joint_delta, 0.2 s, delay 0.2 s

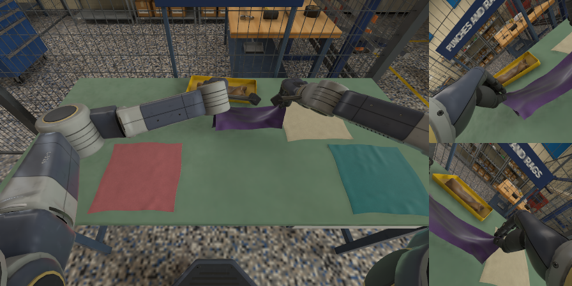R joints 54 90 -100 93 40 -41 62, 634 -238 1012, 33 0 -95, 94 7 33, 0, tips 16 36 125, 21 50 125, 6 48 126, -12 47 121, -28 49 109. L joints 11 79 -87 80 25 -71 73, 634 -23 1015, 33 0 -94, -94 7 -33, 0, tips 15 -38 125, 20 -52 126, 2 -48 126, -12 -46 122, -28 -49 109. Torso joints 603. Base. Head 0 52. Camera 110 -1 1457, 61 0 -79, 0 -100 0

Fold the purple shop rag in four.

R504448493502422496526501t502533485i498481491m498490494l500500500 L506468478513447507532500t505466484i500518492m503509495r500499500l500499500 T499 B500500500
